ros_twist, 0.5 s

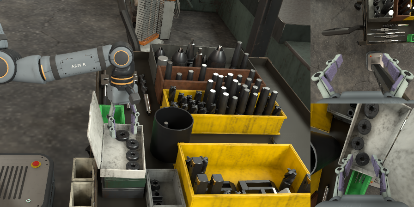R 512 -410 112, 8 -24 -97, -95 -31 0, 54. L 419 334 460, 30 -5 -95, -2 -100 4, 106. Camera 424 -1257 793, 17 81 -56, 99 -12 12

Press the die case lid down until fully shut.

right_twist: {linear: {x: -0.077, y: 0.140, z: 0.125}, angular: {x: -0.38, y: -0.19, z: 0.31}}
right_gripper: {position: 0.054}
left_twist: {linear: {x: 0.000, y: 0.000, z: 0.000}, angular: {x: 0.00, y: 0.00, z: 0.00}}
left_gripper: {position: 0.106}
